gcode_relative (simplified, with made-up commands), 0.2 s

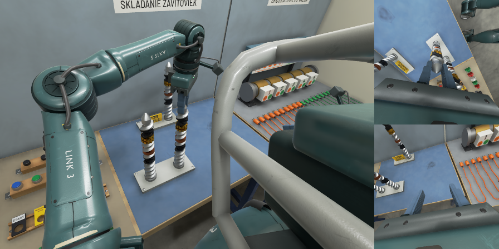R 450 -293 252, 71 29 -64, 38 -92 0, 62. L 502 72 295, -1 1 -100, -91 40 1, 25. Base. Camera 3 147 651, 75 -14 -64, -13 -99 7

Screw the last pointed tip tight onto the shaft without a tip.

T2 G91 G1 X-0.1 Y0.0 Z0.0 A-0.4 B-0.2 C-22.2 S0.3
